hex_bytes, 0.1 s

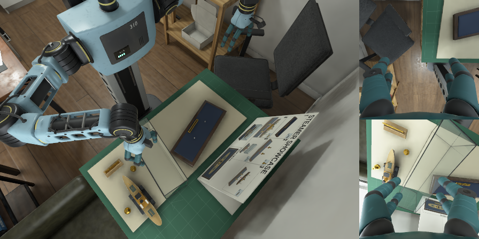R -124 657 206, 6 100 -2, 42 -1 91, 72, tips 19 -43 131, 19 45 131, -19 45 131, -19 -44 131. L 241 603 679, 0 100 0, -72 0 -69, 112, tips 19 66 131, 19 -66 131, -19 -66 131, -19 66 131. Base. Camera 1687, 0 90 44, 100 0 0

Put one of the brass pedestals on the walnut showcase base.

8757D37AF7BA7C95DA8A780082C8038007D68038007D680380082B803800800800800800800000800800800800800800800800800800800800800800800
